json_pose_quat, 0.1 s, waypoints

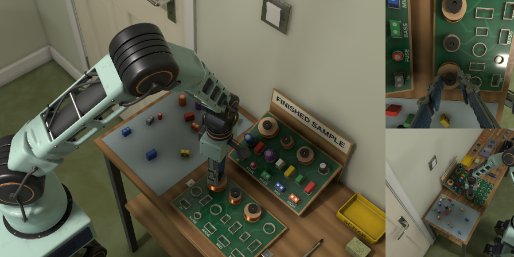R 465 -121 66, 0 -1 -100, -95 -32 0, 32. Base. Camera -57 -614 1131, 42 48 -77, 74 -67 -1
{"arm": {"position": [0.465, -0.121, 0.066], "rotation": [0.003, 0.811, -0.585, 0.000], "gripper": 0.032}, "base": [0.000, 0.000, 0.000]}

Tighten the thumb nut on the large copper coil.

{"arm": {"rotation": [0.002, 0.988, -0.152, -0.002]}, "base": [0.000, 0.000, -0.001]}
